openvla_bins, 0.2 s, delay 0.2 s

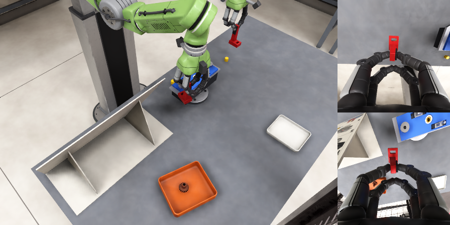R 71 -78 824, 0 61 79, 87 -40 30, 9, tips 18 -11 145, 18 14 145, -18 6 145, -18 -3 145. L 268 -366 1093, 0 60 80, -70 57 -43, 9, tips 18 11 145, 18 -14 146, -18 -4 145, -18 4 145. Base. Camera 828, 1 -60 -80

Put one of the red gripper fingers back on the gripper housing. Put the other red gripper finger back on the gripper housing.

129 106 145 128 119 116 0 128 128 128 128 128 128 128 128 128 128 128 128 128 130 114 128 128 128 0 128 128 128 128 128 128 128 128 128 128 128 128 128 128 128
